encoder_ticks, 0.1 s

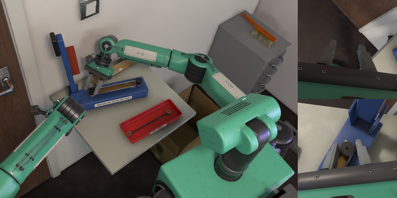R joints 81 5 -82 52 -67 79 -75, 683 101 93, -27 51 -81, 88 47 0, 36. L joints 102 64 -97 127 73 -98 -75, 511 345 177, 30 29 -91, 70 -72 -1, 46. Torso joints 565. Base. Camera -94 466 1216, 45 -40 -80, -53 -84 12
2974,2100,1113,2635,1286,2951,1193,36,3212,2780,949,3498,2878,938,1196,46,565,0,0,2048

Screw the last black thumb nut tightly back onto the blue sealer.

2976,2090,1115,2613,1291,2975,1160,36,3212,2779,949,3498,2878,937,1197,46,565,0,0,2048
